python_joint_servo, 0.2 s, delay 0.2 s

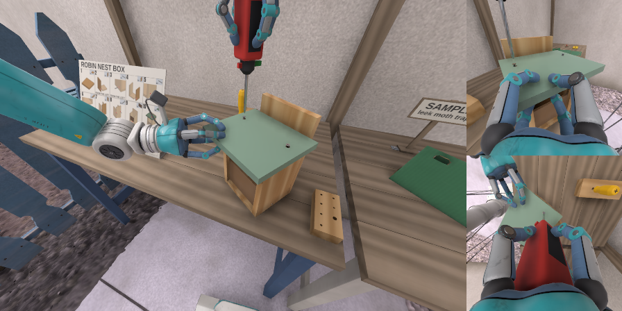R joints 99 7 -72 48 -85 92 -68, 503 63 1214, 0 2 -100, 63 -78 -1, 34, tips 0 -24 122, 22 0 122, 0 23 122, -26 0 122. L joints 57 51 -105 92 -127 -46 -37, 426 103 1046, 27 -96 -1, -68 -20 70, 17, tips 0 18 121, 19 0 122, 0 -13 123, -13 0 122. Torso joints 642. Base. Head 12 42. Camera 158 18 1243, 73 16 -67, 21 -98 0
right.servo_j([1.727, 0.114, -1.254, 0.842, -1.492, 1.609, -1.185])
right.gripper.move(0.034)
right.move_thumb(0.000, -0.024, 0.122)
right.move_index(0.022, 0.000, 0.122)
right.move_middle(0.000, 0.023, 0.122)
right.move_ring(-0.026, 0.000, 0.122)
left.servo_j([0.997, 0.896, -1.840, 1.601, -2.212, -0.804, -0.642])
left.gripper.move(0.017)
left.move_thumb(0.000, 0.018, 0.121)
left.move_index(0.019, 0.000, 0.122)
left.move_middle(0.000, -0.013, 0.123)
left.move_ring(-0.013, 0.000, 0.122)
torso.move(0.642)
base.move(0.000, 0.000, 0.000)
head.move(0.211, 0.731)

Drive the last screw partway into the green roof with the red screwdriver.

right.servo_j([1.721, 0.108, -1.258, 0.833, -1.494, 1.603, -1.167])
right.gripper.move(0.019)
right.move_thumb(0.000, 0.015, 0.091)
right.move_index(-0.025, -0.001, 0.073)
right.move_middle(0.003, -0.025, 0.073)
right.move_ring(0.025, -0.001, 0.071)
left.servo_j([0.991, 0.894, -1.836, 1.597, -2.212, -0.814, -0.646])
left.gripper.move(0.002)
left.move_thumb(0.000, -0.018, 0.089)
left.move_index(-0.027, 0.000, 0.069)
left.move_middle(0.000, 0.031, 0.064)
left.move_ring(0.030, 0.000, 0.066)
